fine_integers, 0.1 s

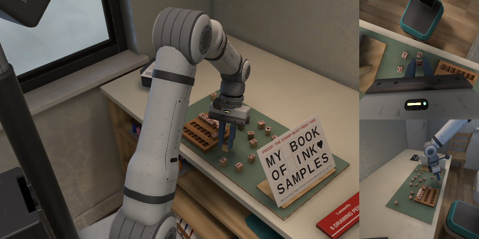R 431 230 84, -29 -20 -94, -55 84 0, 18. Camera -80 -481 876, 36 70 -62, 86 -51 -8
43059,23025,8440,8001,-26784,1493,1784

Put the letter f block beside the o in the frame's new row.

43234,25422,8402,2010,-27760,418,0
